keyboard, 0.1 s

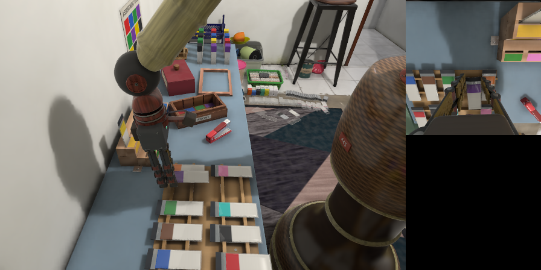R -85 499 430, 12 99 0, -1 0 100, 40. Camera 553, 0 65 76, 100 0 0

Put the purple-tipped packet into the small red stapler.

> d14 r3 w17 q3 x2
